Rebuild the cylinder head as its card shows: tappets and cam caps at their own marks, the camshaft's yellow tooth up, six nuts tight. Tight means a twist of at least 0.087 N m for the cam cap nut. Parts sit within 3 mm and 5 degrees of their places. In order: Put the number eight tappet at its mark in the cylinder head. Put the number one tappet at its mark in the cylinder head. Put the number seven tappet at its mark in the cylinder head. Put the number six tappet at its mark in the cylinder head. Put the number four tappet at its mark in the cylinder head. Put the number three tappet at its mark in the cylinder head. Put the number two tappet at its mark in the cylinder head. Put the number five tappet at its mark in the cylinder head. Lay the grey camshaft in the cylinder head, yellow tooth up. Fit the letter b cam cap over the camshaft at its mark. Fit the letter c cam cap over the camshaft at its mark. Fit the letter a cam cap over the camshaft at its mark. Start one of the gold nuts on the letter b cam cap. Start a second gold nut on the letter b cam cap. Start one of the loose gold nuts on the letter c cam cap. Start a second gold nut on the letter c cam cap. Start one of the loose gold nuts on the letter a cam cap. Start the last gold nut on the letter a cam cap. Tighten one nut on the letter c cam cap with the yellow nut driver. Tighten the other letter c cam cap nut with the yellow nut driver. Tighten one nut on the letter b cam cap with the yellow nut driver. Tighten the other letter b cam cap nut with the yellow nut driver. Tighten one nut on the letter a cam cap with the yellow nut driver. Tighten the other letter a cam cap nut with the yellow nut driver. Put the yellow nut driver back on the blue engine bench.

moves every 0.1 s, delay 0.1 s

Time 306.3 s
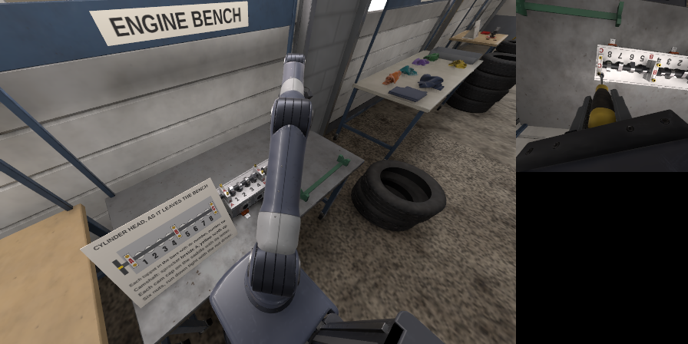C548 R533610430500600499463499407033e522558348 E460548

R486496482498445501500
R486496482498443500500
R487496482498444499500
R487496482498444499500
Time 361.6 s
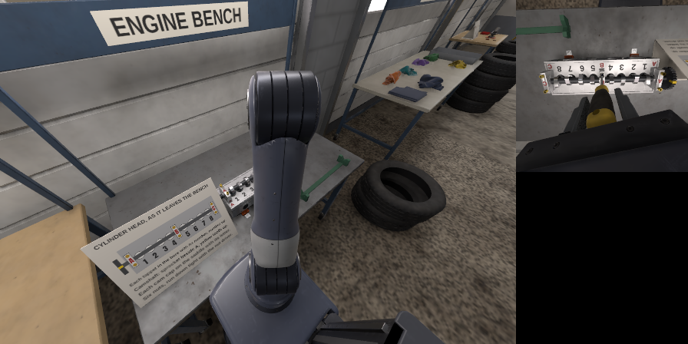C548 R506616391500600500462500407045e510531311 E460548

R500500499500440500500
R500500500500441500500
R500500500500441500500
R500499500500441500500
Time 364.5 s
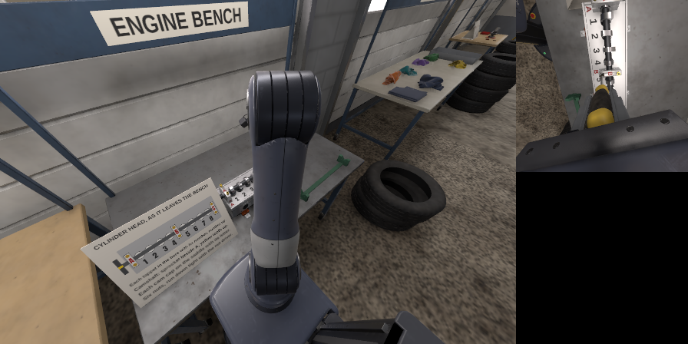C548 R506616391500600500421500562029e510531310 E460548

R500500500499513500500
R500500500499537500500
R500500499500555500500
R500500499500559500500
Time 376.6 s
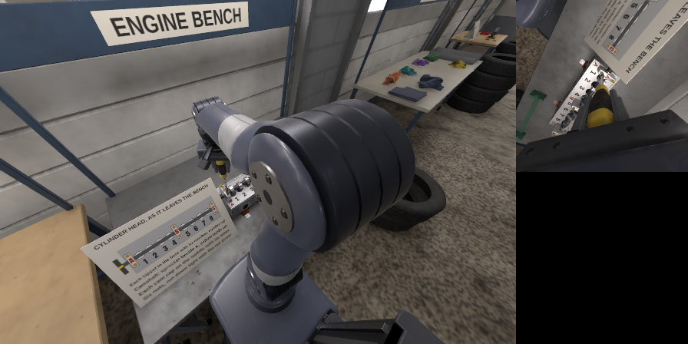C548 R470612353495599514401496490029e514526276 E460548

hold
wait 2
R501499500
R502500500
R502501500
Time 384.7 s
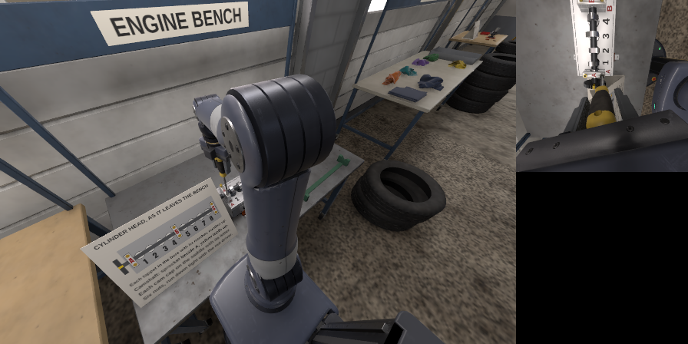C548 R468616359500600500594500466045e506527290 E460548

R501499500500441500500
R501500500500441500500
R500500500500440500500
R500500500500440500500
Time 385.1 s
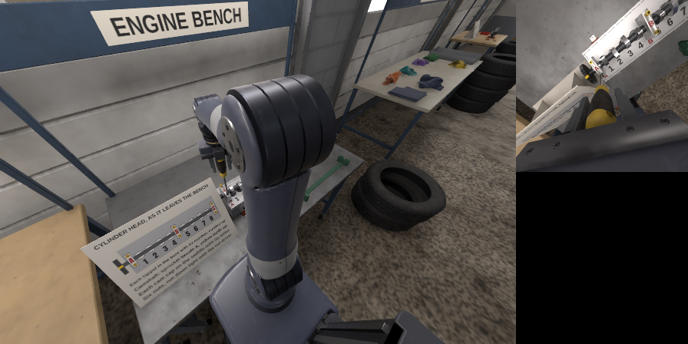C548 R468616359500600500586500551045e506527290 E460548

R501500500500440500500
R501500500500441500500
R500500500500440500500
R500499500500440500500
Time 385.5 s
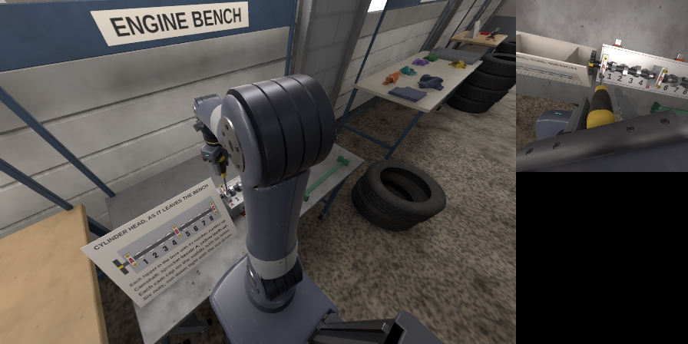C548 R468616359500600500515500599045e506527290 E460548

R501499499500440500500
R501500500501440500500
R500500500501439500500
R500500500500440500500
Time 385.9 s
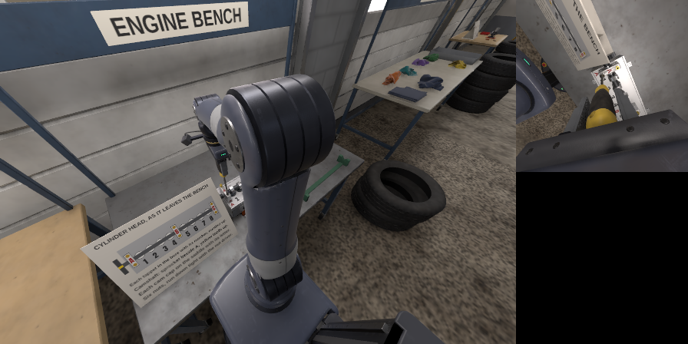C548 R468616359500600500432500573045e506527290 E460548

R501499500500441500500
R501500500500440500500
R501500500500445500500
R500500500500465500500
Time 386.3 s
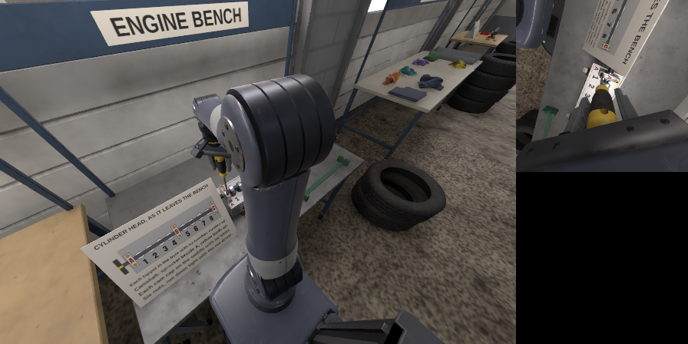C548 R468616359500600500400500494045e506527290 E460548

hold
hold
R501500500500500500500
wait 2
R500499499500500500460
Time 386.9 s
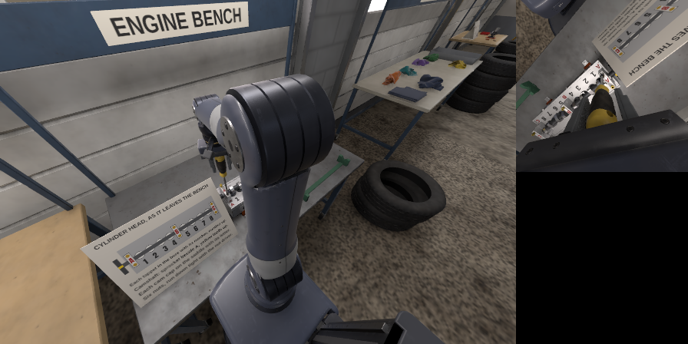C548 R468616359500600500404500473045e506527290 E460548

R500499499500500500460
R501500500500500500460
R501500500500500500465
R501500500500504500500
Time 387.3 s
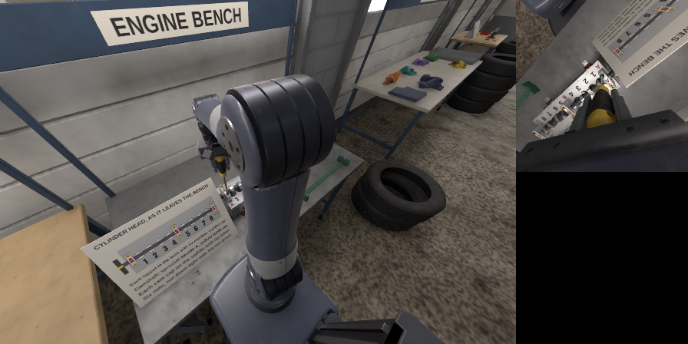C548 R468616359500600500404500473033e506527290 E460548

R500500500500525500500
R500500500500548500500
R501500500500558500500
R501500500500560500500
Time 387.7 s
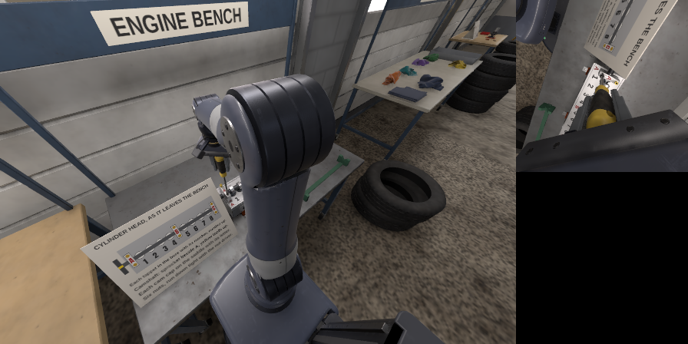C548 R468616359500600500405500531033e506527290 E460548

R501500500500560500500
R500500500500560500500
R500500500500560500500
R500500500500561500500
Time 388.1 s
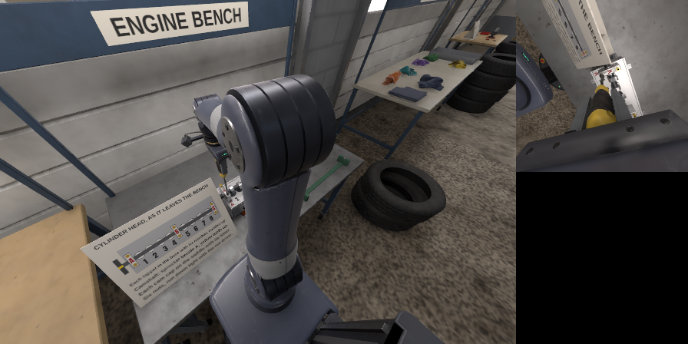C548 R468616359500600500454500589033e506527290 E460548

R501500500500560500500
R501500500500561500500
R501500500500560500500
R501500500500560500500
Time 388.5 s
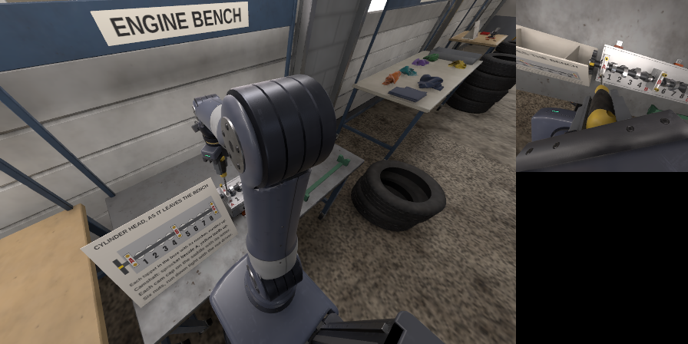C548 R468616359500600500551500586033e506527290 E460548

R501500500500560500500
R500500500500561500500
R500500500500561500500
R501500500500561500500
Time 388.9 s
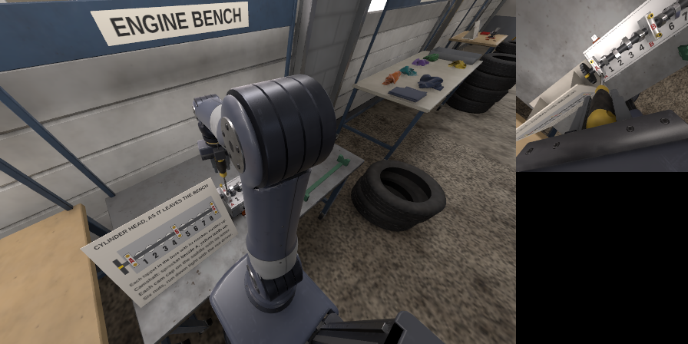C548 R468616359500600500599500514033e506527290 E460548

R501500500500560500500
R501500500500560500500
R500499500500561500500
R500499500500559500500
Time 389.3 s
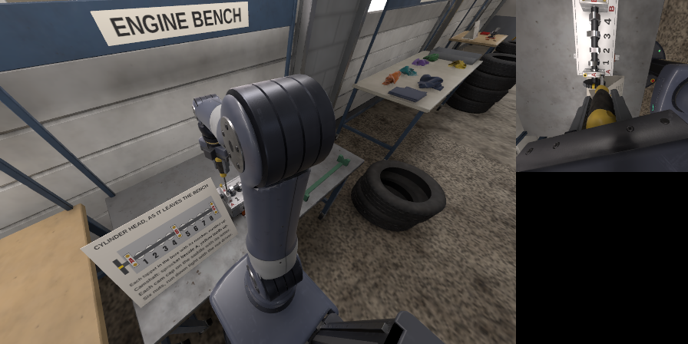C548 R468616359500600500573500431033e506527290 E460548

R500499500500560500500
R501499500500561500500
R501499500500560500500
R501499500500561500500
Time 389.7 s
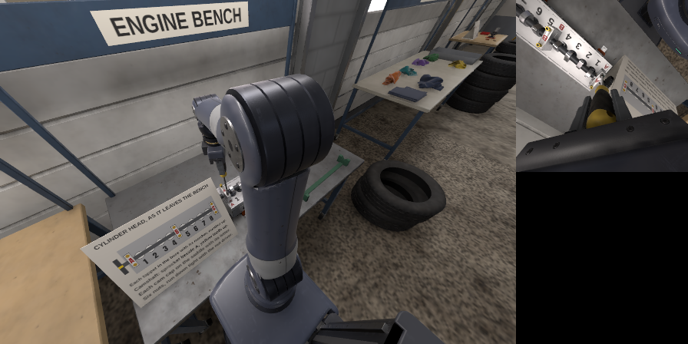C548 R468616359500600500491500400033e506527290 E460548

R500499500500560500500
R500499500501557500500
R500499500501535500500
R501499500500513500500
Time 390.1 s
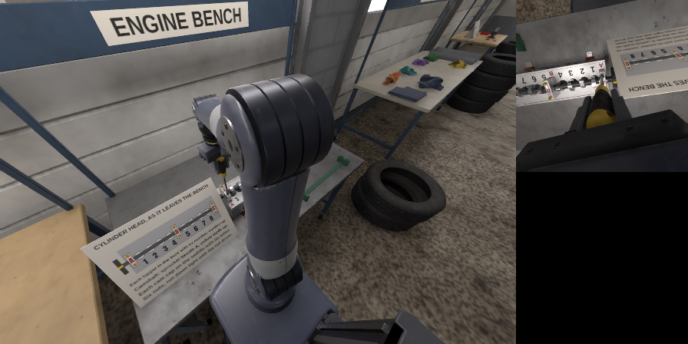C548 R468616359500600500426500433033e506527290 E460548

hold
hold
R500499500501500500512
hold
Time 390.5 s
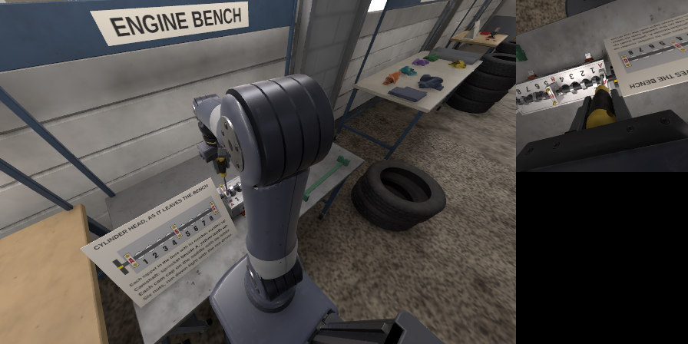C548 R468616359500600500425500434035e506527290 E460548

hold
hold
R501500499500495500500
R501500499500475500500
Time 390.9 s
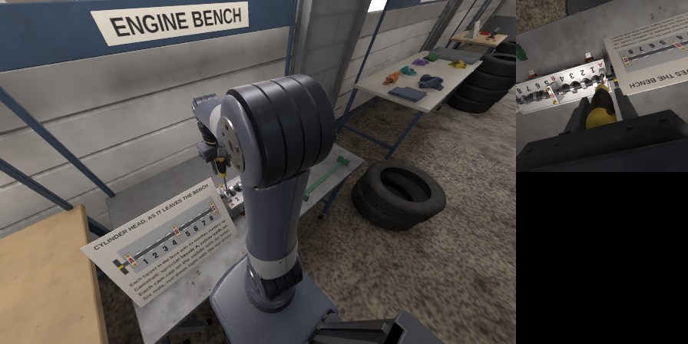C548 R468616359500600500425500433045e506527290 E460548

R501500500500453500500
R501500500500442500500
R501500500500441500500
R500500500500440500500
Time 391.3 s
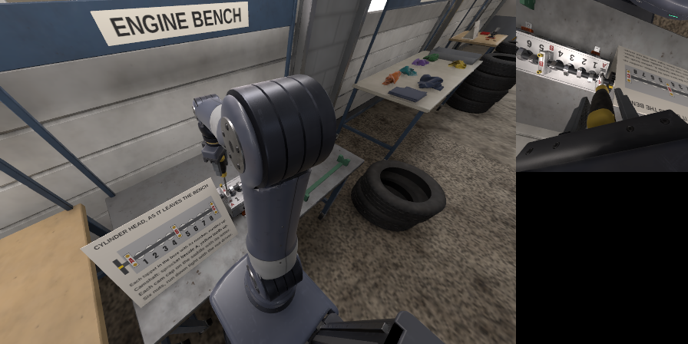C548 R468616359500600500496500400045e506527290 E460548

R500500500499440500500
R500500500500439500500
R501500500500441500500
R501499500500440500500
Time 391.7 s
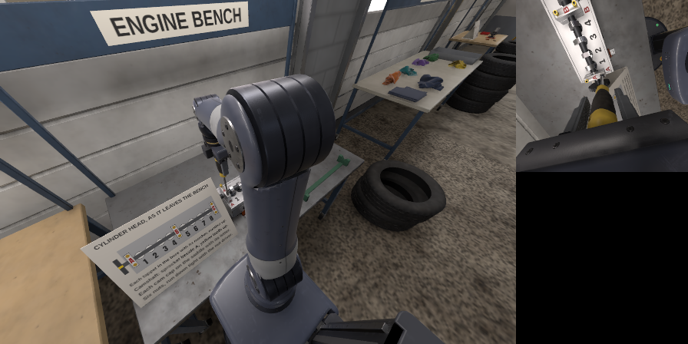C548 R468616359500600500576500435045e506527290 E460548

R500499500500440500500
R500500500500439500500
R501500500500439500500
R501500500500440500500
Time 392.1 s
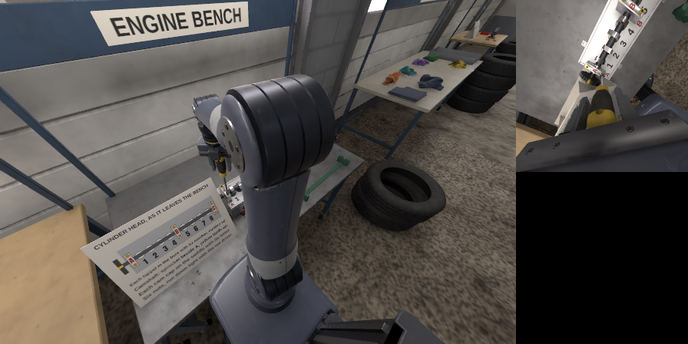C548 R468616359500600500598500519045e506527290 E460548

R501500499500441500500
R500500500500441500500
R500499500500441500500
R500499500500439500500
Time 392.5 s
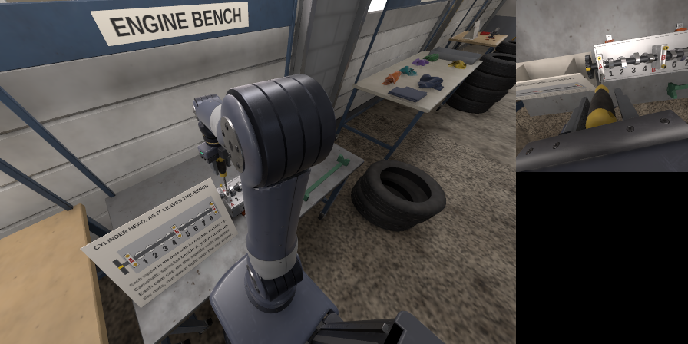C548 R468616359500600500547500588045e506527290 E460548

R501500500500439500500
R501500500500439500500
R501500500500440500500
R500499500500439500500
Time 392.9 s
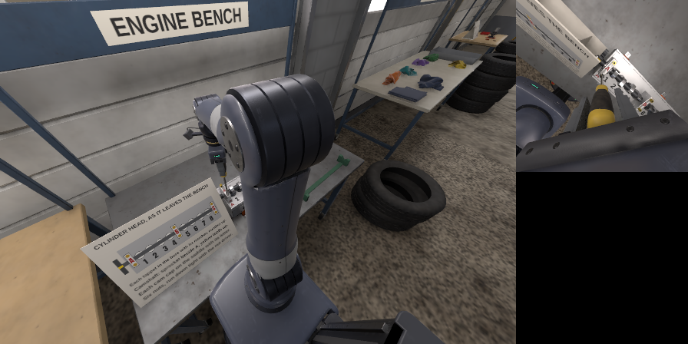C548 R468616359500600500471500596045e506527290 E460548

R500500500501440500500
R500500500501441500500
R501500500500440500500
R501499500500440500500
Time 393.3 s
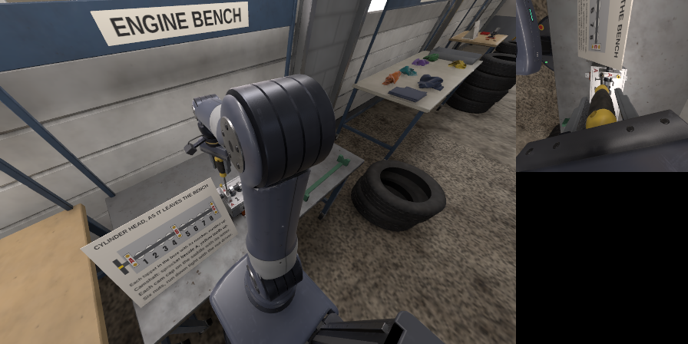C548 R468616359500600500403500525045e506527290 E460548

R501499500500445500500
R500500499500464500500
R500500500500486500500
hold
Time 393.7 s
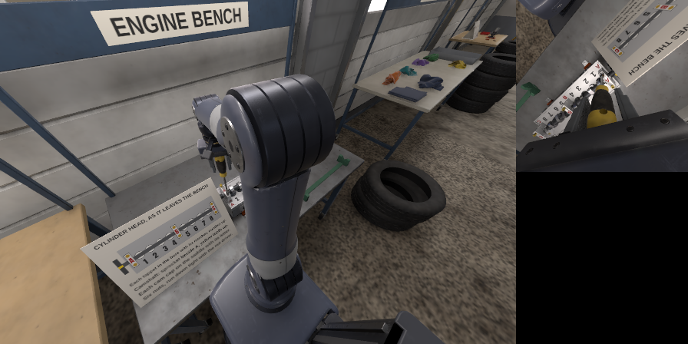C548 R468616359500600500404500473045e506527290 E460548

hold
R501500500500501500460
R501500500500500500460
R501500500500500500460
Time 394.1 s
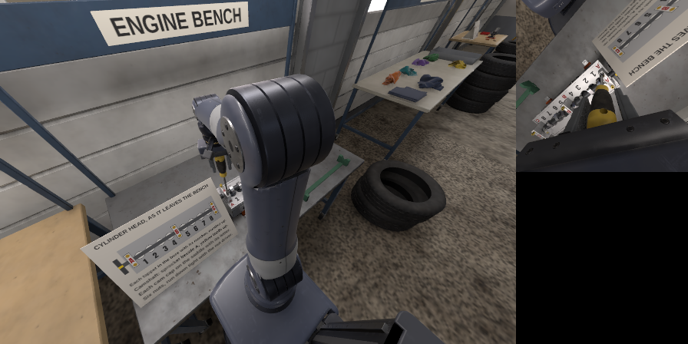C548 R468616359500600500404500473041e506527290 E460548

R500500499500500500463
hold
hold
R501500500499504500500
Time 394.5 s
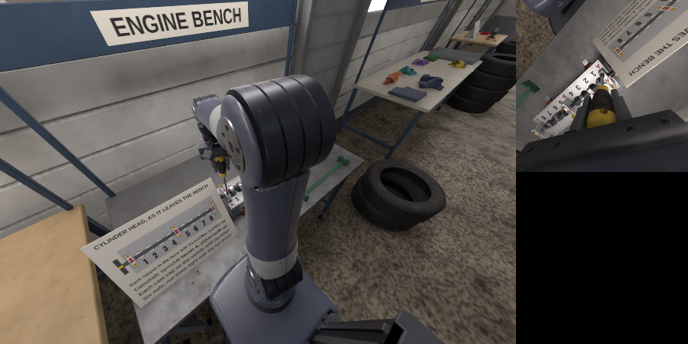C548 R468616359500600501404501472033e506527290 E460548

R501500500499525501500
R501500500500548500500
R500500499500558500500
R500500500500559500500
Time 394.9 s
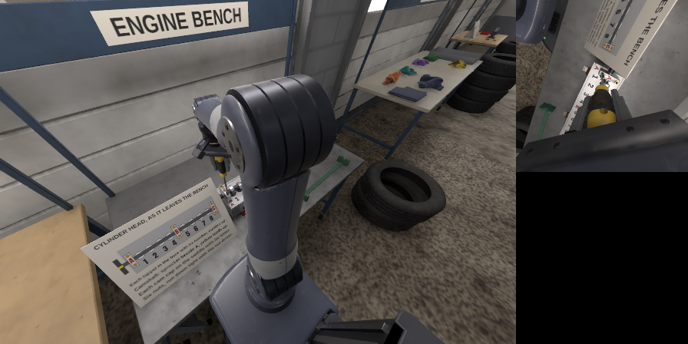C548 R468616359500600500405500531033e506527290 E460548

R500500500500559500500
R500500500500560500500
R500500500500560501500
R501500500500560501500
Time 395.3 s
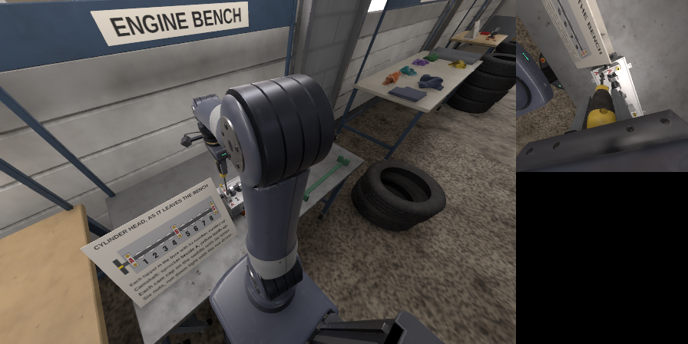C548 R468616359500600500464500593033e506527290 E460548

R500499500500561500500
R500499500500561500500
R500499500501559500500
R501499500501559500500
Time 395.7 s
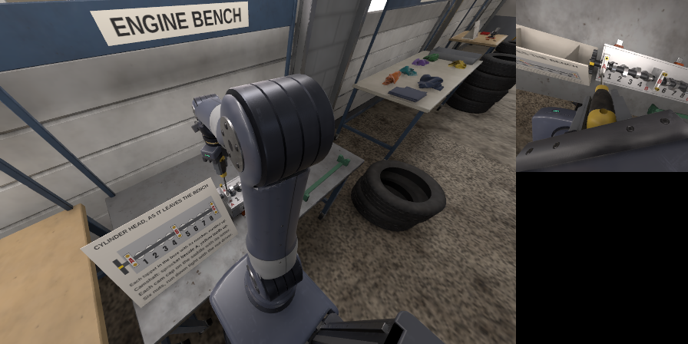C548 R468616359500600500551500586033e506527290 E460548

R501499501500560500500
R501499501500560500500
R501499500501559500500
R501499500501560500500
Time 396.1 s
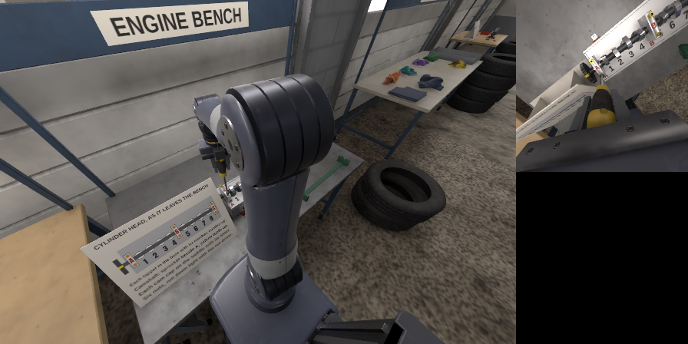C548 R468616359500600499597500524033e506527290 E460548

R501499500500559499500
R500499500500560499500
R501500500500560499500
R501500500500561500500
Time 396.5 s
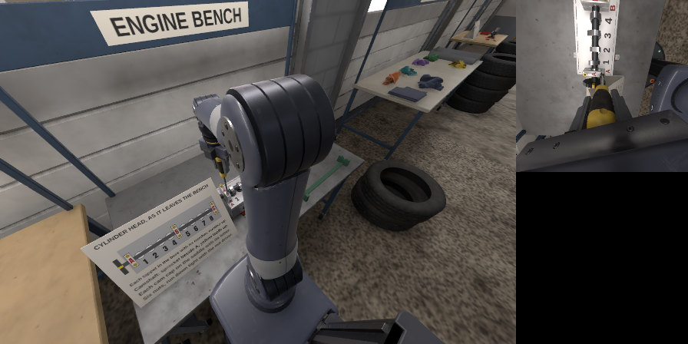C548 R468616359500600500580500440033e506527290 E460548

R501500500500561500500
R501499500500560499500
R501499499500560499500
R501499499500560500500
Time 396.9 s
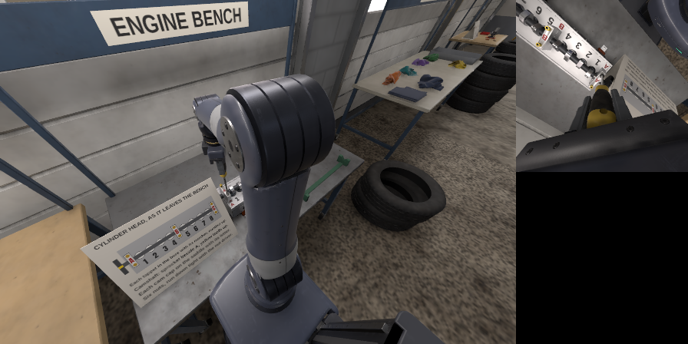C548 R468616359500600500492500400033e506527290 E460548

R501499499500561500500
R501499500499557500500
R500499500499535500500
R500499500500514500500
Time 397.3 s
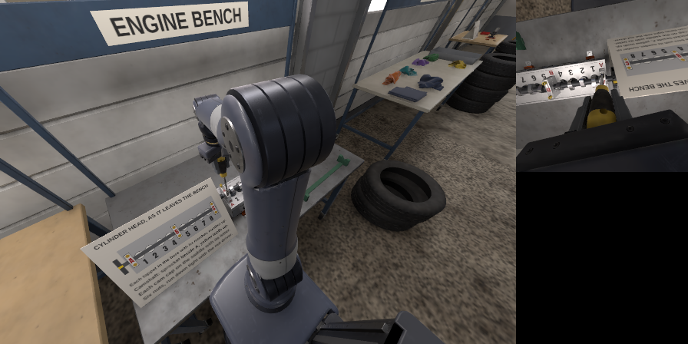C548 R468616359500600500426500432033e506527290 E460548

hold
hold
R501500500500500500511
hold
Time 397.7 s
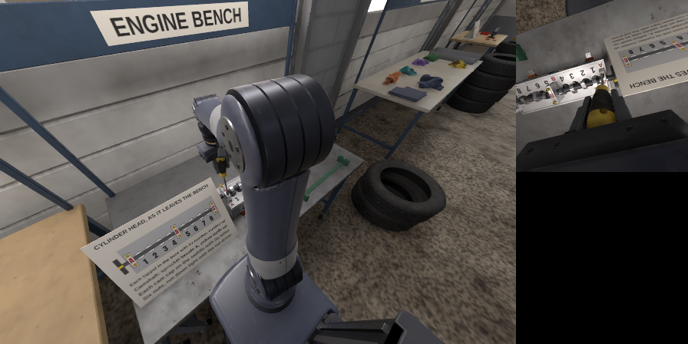C548 R468616359500600500425500434039e506527290 E460548

hold
hold
R500499499500495500500
R500499499500475500500
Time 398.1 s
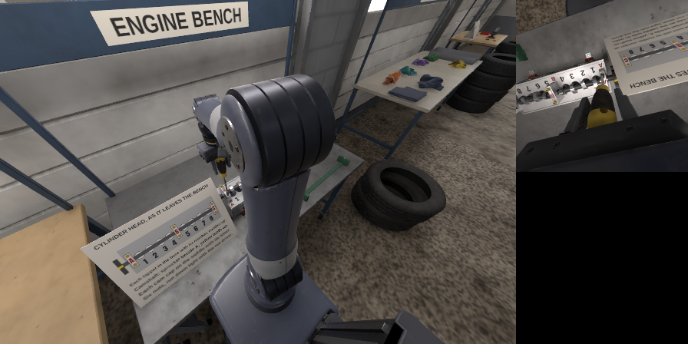C548 R468616359500600500427500432044e506527290 E460548

R501500500500453500500
R501500500500443500500
R500500500499440500500
R500500500500440500500
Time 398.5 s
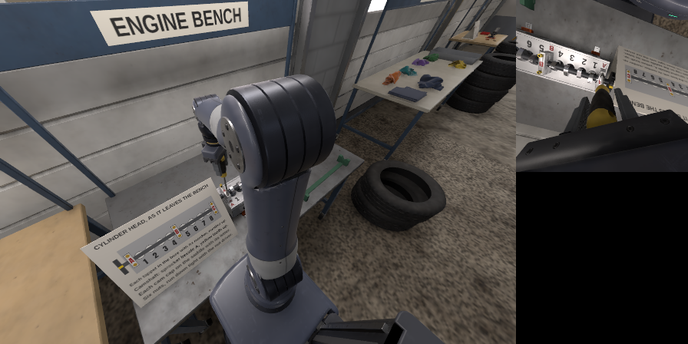C548 R468616359500600500495500400044e506527290 E460548

R501500500500439500500
R501499500500440500500
R500499500500440500500
R500500500500439500500
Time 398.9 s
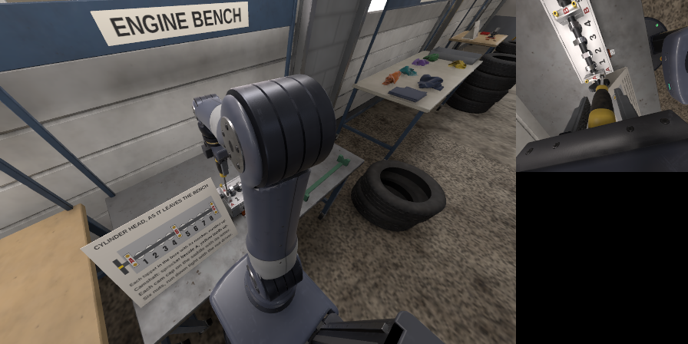C548 R468616359500600500575500434044e506527290 E460548

R501500500500439500500
R501500500500440500500
R501500500500441500500
R500500500500439500500
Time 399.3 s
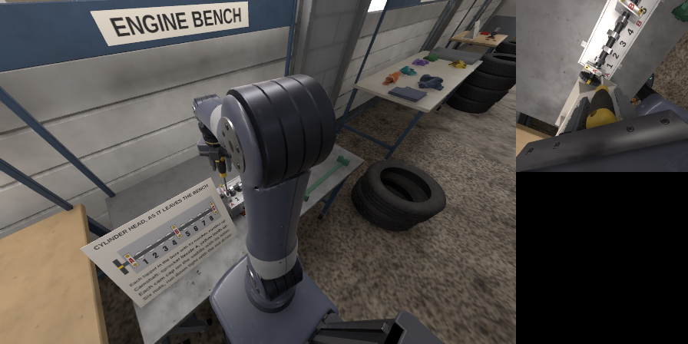C548 R468616359500600500600500507044e506527290 E460548

R500500500500439500500
R500499500500439499500
R501499500500439499500
R501500500500439500500
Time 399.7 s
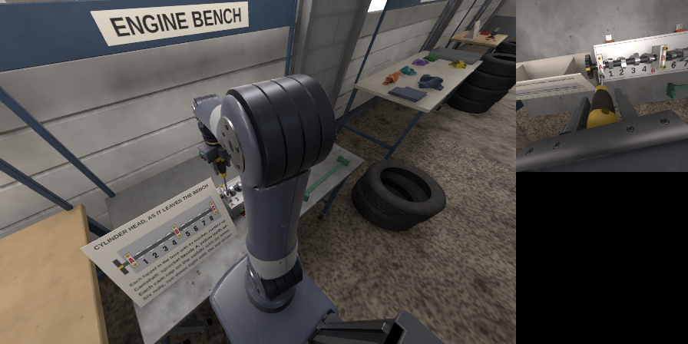C548 R468616359500600500547500588044e506527290 E460548

R501500500500440500500
R500500499500440500500
R500499499500439500500
R501500500500440500500
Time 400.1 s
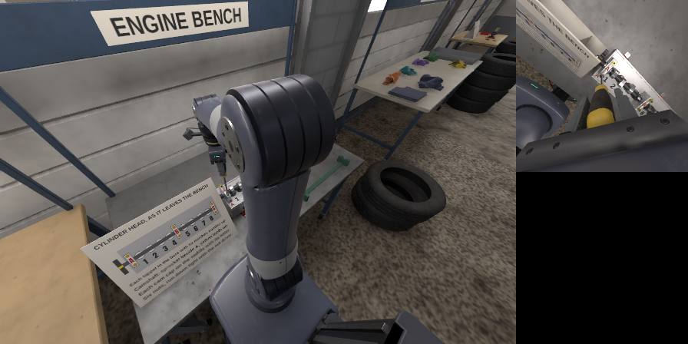C548 R468616359500600500460500592044e506527290 E460548

R501500500500440500500
R500500500500441500500
R500499500500439500500
R501499500500439500500
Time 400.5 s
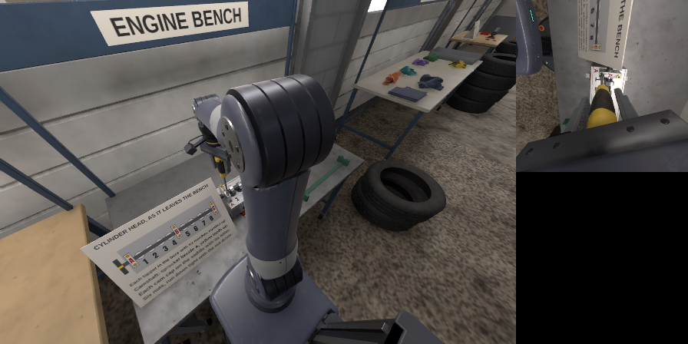C548 R468616359500600500403500526044e506527290 E460548

R501500500500444500500
R501500500500465500500
R500500500500487500500
hold
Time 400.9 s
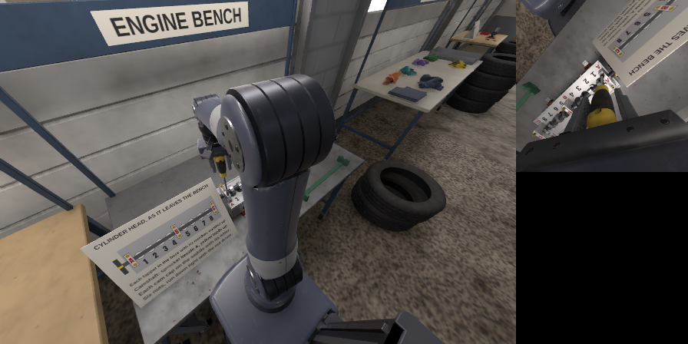C548 R468616359500600500404500472044e506527290 E460548

hold
R501500500500501500460
R501500500500501500460
R501500500500500500460
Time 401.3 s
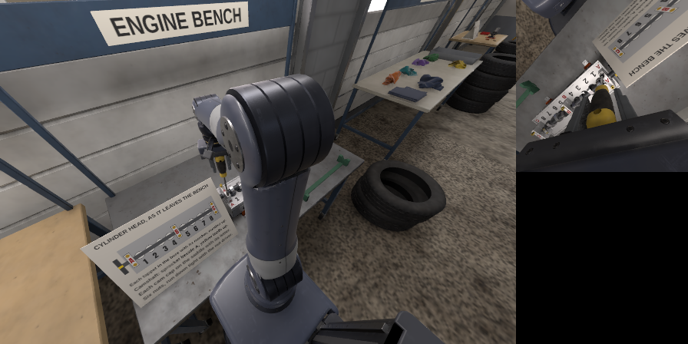C548 R468616359500600500404500473034e506527290 E460548

R500499500500500500466
R500499500500504500500
R500500500500525500500
R501500500500547500500
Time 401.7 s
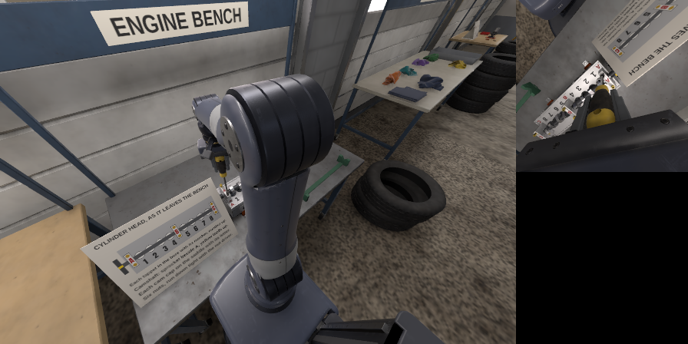C548 R468616359500600500401500488032e506527290 E460548

R501499500500557500500
R500499500501561500500
R500499500501560500500
R500499500500561500500
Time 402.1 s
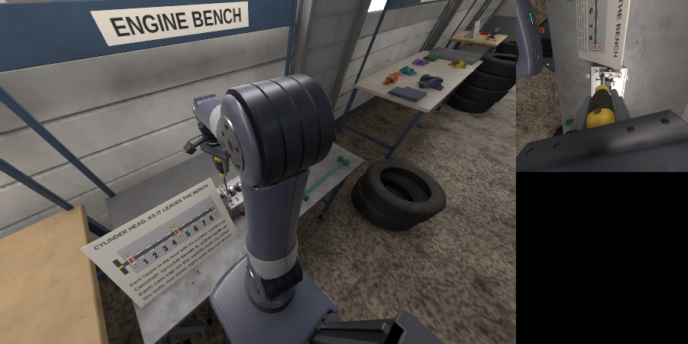C548 R468616359500600500420500560031e506527290 E460548

R501499500500560500500
R501499500501560500500
R501499500501560500500
R501499501500559500500
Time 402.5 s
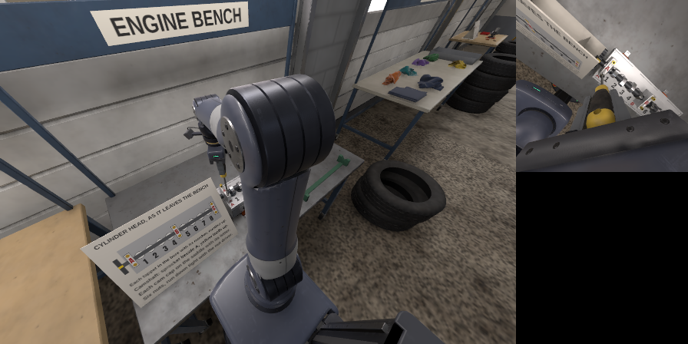C548 R468616359500600500508500600031e506527290 E460548

R501499501500561500500
R500499500500561500500
R500499500501561499500
R501499500500560499500
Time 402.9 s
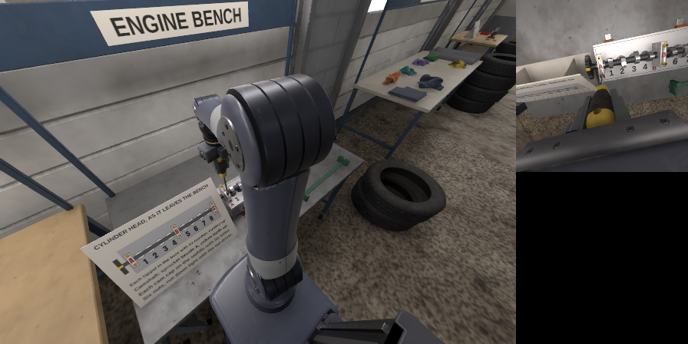C548 R468616359500600500576500565031e506527290 E460548

R501499500500561500500
R501499500500559500500
R501499499500560500500
R501500500500560500500
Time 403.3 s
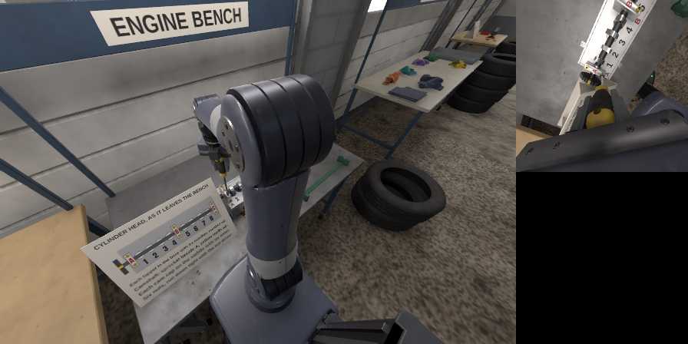C548 R468616359500600500595500469031e506527290 E460548

R501500500500560500500
R500499500500561500500
R500499499500561500500
R501499499500559500500
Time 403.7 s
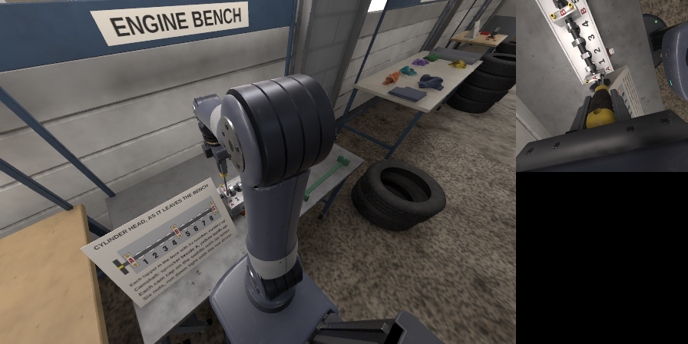C548 R468616359500600500535500406031e506527290 E460548

R501499500500559500500
R501499500500560500500
R500499500500560500500
R500499500500556500500
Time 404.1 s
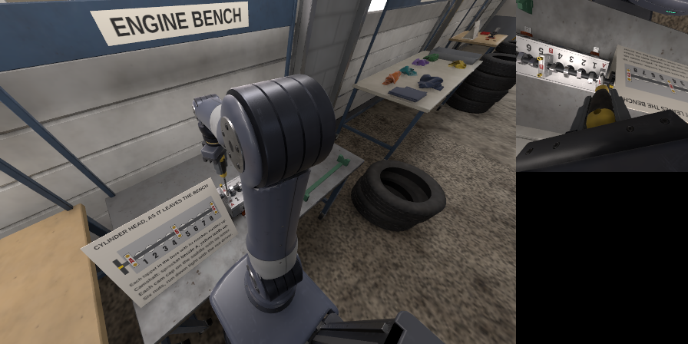C548 R468616359500600500450500414031e506527290 E460548

R500499500500536500500
hold
R501499500500502501500
hold
